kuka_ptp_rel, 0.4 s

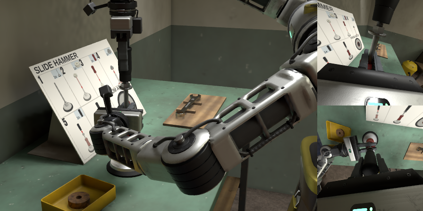R joints 116 5 -110 65 -58 87 43, 500 -5 289, 0 0 -100, 20 -98 0, 36. L joints 55 32 -74 77 -19 43 -104, 500 -22 167, 8 -100 -2, -100 -8 0, 12. Torso joints 474. Base. Camera 176 963 546, 22 -91 -34, -97 -24 -1

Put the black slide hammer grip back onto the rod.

R: PTP_REL {A1 3.82, A2 -1.30, A3 -6.64, A4 0.71, A5 6.45, A6 -3.65, A7 45.86}
R: GRIP(25.2)
L: PTP_REL {A1 0.03, A2 0.04, A3 -0.01, A4 0.10, A5 -0.01, A6 -0.06, A7 0.04}
L: GRIP(0.3)
